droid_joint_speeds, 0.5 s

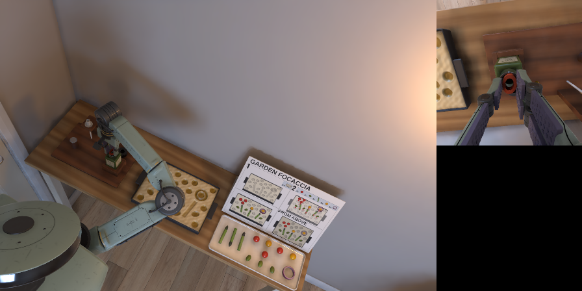R joints 39 110 -67 111 -63 103 -101, 605 148 160, 0 0 -100, 0 100 0, 20. Torso joints 618. Base. Camera 95 -355 1397, 54 11 -84, 49 -85 20

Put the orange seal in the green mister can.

[0.00, -0.01, -0.01, 0.01, -0.01, -0.01, 0.00, 0.84, 0.000, 0.000, 0.000, 0.000]
